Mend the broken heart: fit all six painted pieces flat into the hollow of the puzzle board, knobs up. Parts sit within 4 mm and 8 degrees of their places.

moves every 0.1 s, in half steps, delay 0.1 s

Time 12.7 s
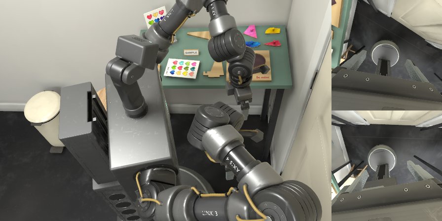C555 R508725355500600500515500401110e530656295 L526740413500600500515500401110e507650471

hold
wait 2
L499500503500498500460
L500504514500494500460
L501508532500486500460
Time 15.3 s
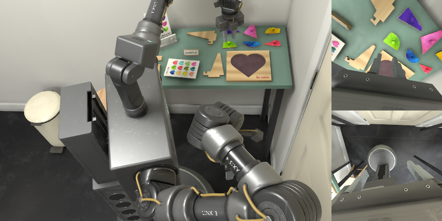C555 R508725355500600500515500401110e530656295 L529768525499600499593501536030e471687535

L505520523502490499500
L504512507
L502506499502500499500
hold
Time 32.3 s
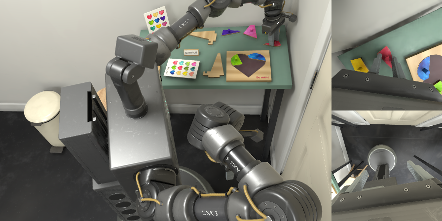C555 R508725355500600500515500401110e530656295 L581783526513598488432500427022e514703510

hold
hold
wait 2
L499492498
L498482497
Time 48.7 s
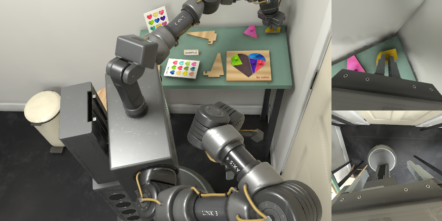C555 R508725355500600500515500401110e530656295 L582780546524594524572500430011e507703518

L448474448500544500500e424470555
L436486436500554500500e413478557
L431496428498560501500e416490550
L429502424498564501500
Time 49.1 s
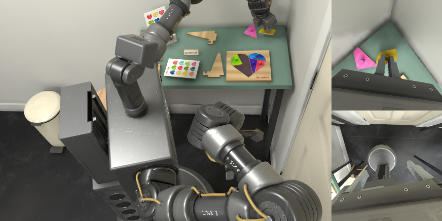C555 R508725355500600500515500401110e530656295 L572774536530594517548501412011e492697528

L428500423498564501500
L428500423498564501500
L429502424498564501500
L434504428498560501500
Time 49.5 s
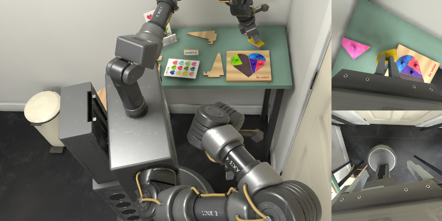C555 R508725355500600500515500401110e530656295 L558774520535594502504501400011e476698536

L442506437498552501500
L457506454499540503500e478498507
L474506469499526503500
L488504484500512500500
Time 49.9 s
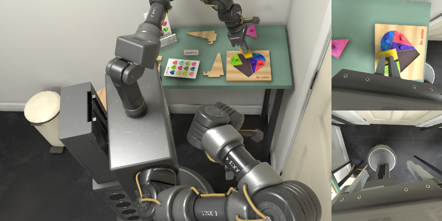C555 R508725355500600500515500401110e530656295 L546775508533594489467500405011e468700540

hold
hold
hold
L500506500
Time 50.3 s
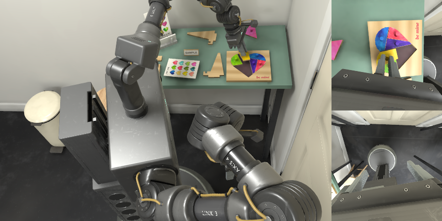C555 R508725355500600500515500401110e530656295 L544775506532594487462500407011e467700540

L500514500
L500516500
L501516502
L501512502
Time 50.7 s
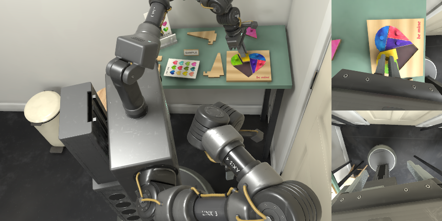C555 R508725355500600500515500401110e530656295 L544777506532594487462500407011e468701540

L498510501
L497508499
L499508498
L500506500
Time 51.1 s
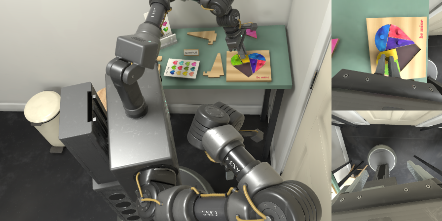C555 R508725355500600500515500401110e530656295 L544780506532594487463500407011e468702540

L502506499
hold
L500500500
hold
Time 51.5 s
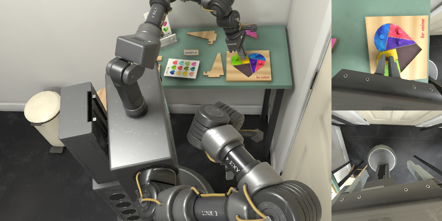C555 R508725355500600500515500401110e530656295 L544781506532594487463500407011e468702540

hold
L498502501498502501500
L499504503
L499504503500502500500
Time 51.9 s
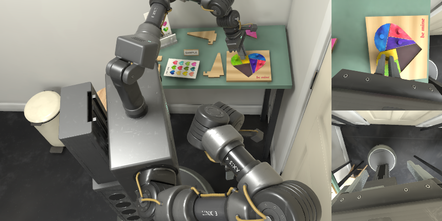C555 R508725355500600500515500401110e530656295 L544781506532594487462500407011e468702540

L498502501500500500510
L498502501500500500508
hold
hold
hold
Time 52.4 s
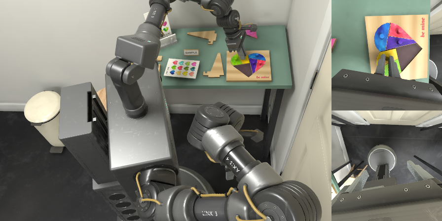C555 R508725355500600500515500401110e530656295 L544781506532594486461499408011e468703540

hold
hold
hold
hold
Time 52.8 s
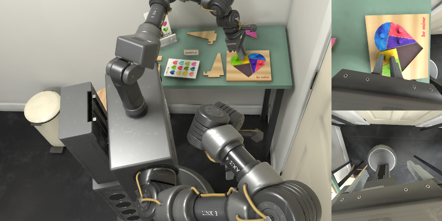C555 R508725355500600500515500401110e530656295 L544782506531594486461499408019e468703540

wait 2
L500492500
L501482502503498501500
L505472511502488499500
L509466525500476500511
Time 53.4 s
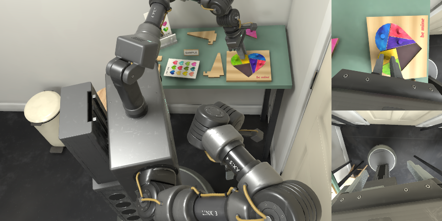C555 R508725355500600500515500401110e530656295 L544779507532594488463500407019e468702540

L516468549500456500500
L525476569500438500500
L530488585500422500500e521488492
L531498594500414500500e530486488
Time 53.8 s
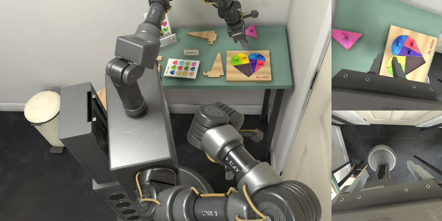C555 R508725355500600500515500401110e530656295 L548773518534594499498500400030e468700540

L533500597500410500500e542486483
L532500596502410499500
L529500591503416501500
L527500580503426501500
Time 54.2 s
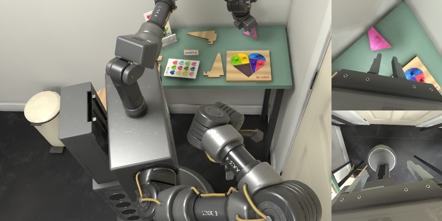C555 R508725355500600500515500401110e530656295 L554773538528594519559499419030e475697537

L520500558502446499500
L512500537502464499500
L506500520500482500500
L502500506500494500500
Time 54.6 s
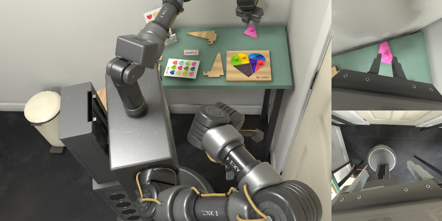C555 R508725355500600500515500401110e530656295 L558773549519594528583500445030e485697532

hold
hold
L500504500
L500512500
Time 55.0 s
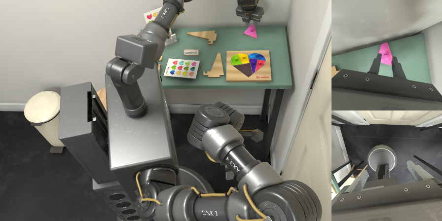C555 R508725355500600500515500401110e530656295 L558773550519594528584500446030e486697532

L500522500
L500528500
L500532500e504508500
L500530500
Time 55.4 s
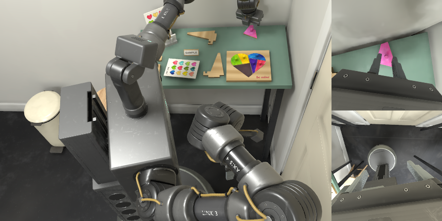C555 R508725355500600500515500401110e530656295 L558778550519594528584500446030e486699532

L500524500
L497516499
L500508500
L500502500
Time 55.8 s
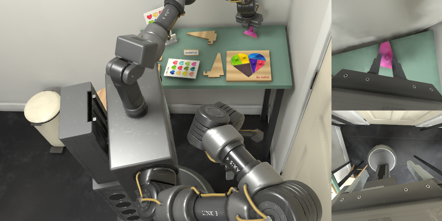C555 R508725355500600500515500401110e530656295 L558783550519594528584500445030e487701532

hold
L499500498500500500470
hold
hold
hold
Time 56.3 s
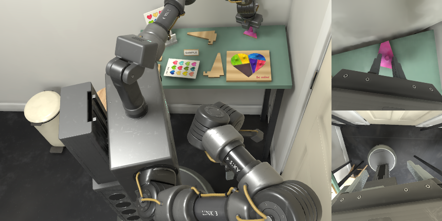C555 R508725355500600500515500401110e530656295 L558783550519594528584500445022e487701532

hold
hold
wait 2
L500490500
L499480498500502500500
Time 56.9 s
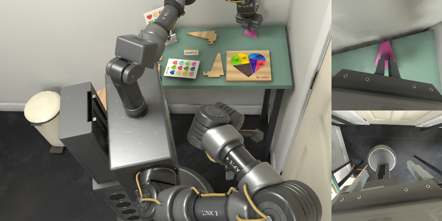C555 R508725355500600500515500401110e530656295 L558783550519594528584500445011e487701532

L497468488500514500500
L494462475500530500500
L488464455500552500500
L481474436500574500500
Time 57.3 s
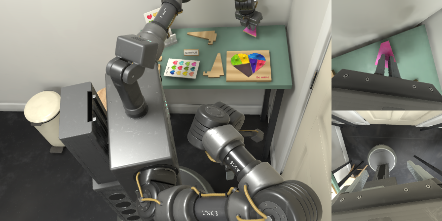C555 R508725355500600500515500401110e530656295 L557776546523594525575500433011e484699533

L479486421500594500500e438496525
L476494413500602500500
L476500409500606500500
L477502408498608501500
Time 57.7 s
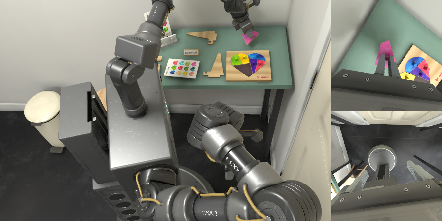C555 R508725355500600500515500401110e530656295 L553774529534594506516501401011e472698538

L477502408498610501500e494500502
L476500406498610501500e507490496
L476500406500610500500e524488490
L477500408500608500500e539482483
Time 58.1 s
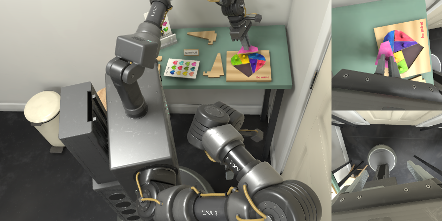C555 R508725355500600500515500401110e530656295 L548774510528594480441500419011e469699539

L478502417500598500500
L480504427498588501500
L485506446498566501500
L492506465500542500500
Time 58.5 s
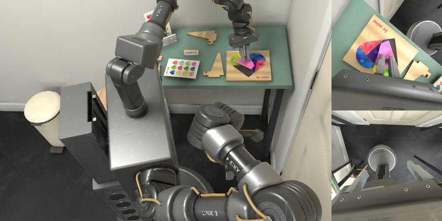C555 R508725355500600500515500401110e530656295 L544774493509594467403500475011e478695535

L495504484500520500500
L497500495
hold
hold
L502506499
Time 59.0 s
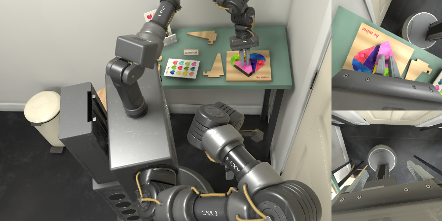C555 R508725355500600500515500401110e530656295 L543775490504594466401500488011e482694533

L502512499
L500516500
L498516501
L498514501
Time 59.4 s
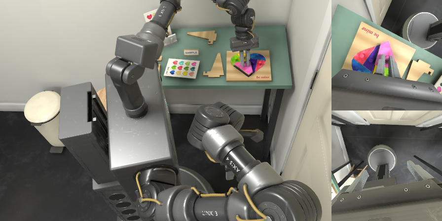C555 R508725355500600500515500401110e530656295 L543777490504594466401500488011e483695533

L500510500
L500508500
L500508500
L500508500
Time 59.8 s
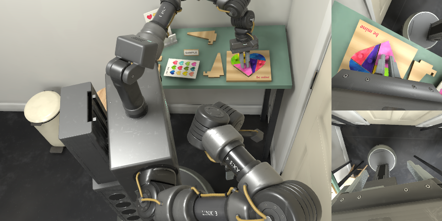C555 R508725355500600500515500401110e530656295 L543780490504594466401500488011e483697533

L500506500
hold
hold
hold
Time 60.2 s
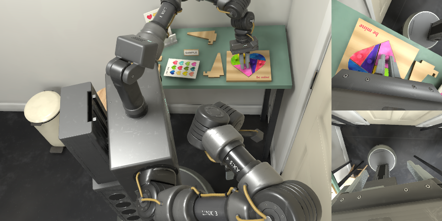C555 R508725355500600500515500401110e530656295 L543781490504594466401500488011e483697533

L500502500
hold
L500502500
L499502498500500500510
L499502498500500500508
hold
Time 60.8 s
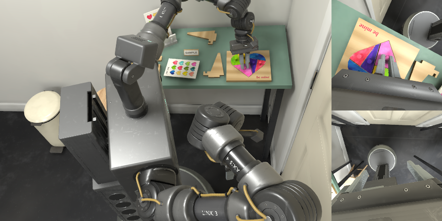C555 R508725355500600500515500401110e530656295 L543781490504594466401500488011e483697533

L500500500
hold
hold
hold
L500490500
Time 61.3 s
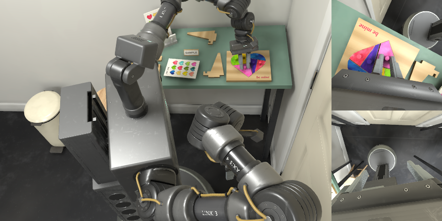C555 R508725355500600500515500401110e530656295 L543781490504594466401500488019e483698533

L500480500
L500462500e495474496
L500448500500500500540
L501436509500500500540
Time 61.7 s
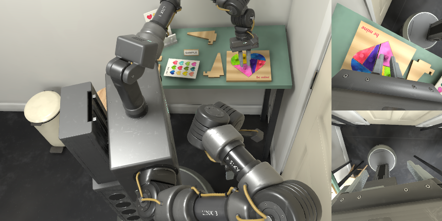C555 R508725355500600500515500401110e530656295 L543776490504594466401500488019e482695533

L501430521500500500540
L503426538500500500540
L504430552500500500540
L505434556500500500540
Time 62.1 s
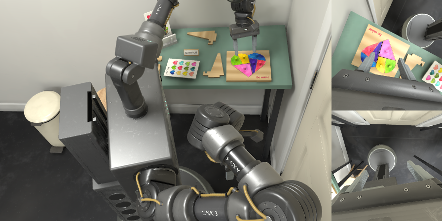C555 R508725355500600500515500401110e530656295 L543761496505594466401500488071e479689533

L504442554501500502531
L504456545
L505470530
L502486515
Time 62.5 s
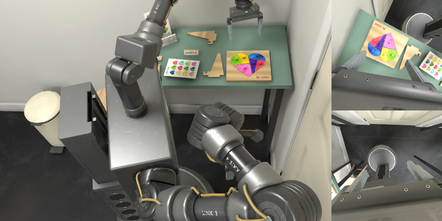C555 R508725355500600500515500401110e530656295 L544750506504594466401500487110e478683531

hold
hold
hold
hold
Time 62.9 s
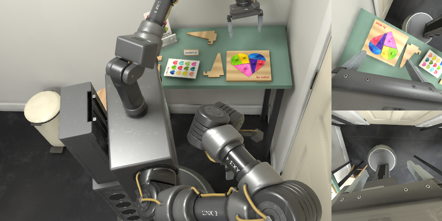C555 R508725355500600500515500401110e530656295 L544749508504594466401500487110e479681530

hold
hold
hold
hold
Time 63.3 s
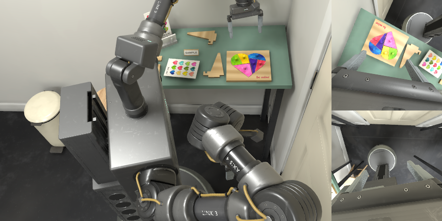C555 R508725355500600500515500401110e530656295 L544749508504594466401500487110e479681530

hold
hold
hold
hold
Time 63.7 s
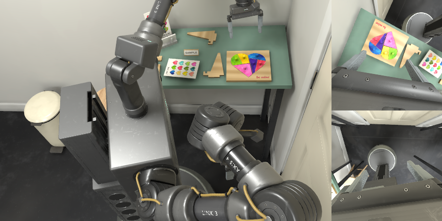C555 R508725355500600500515500401110e530656295 L544749508504594466401500487110e479681530

done
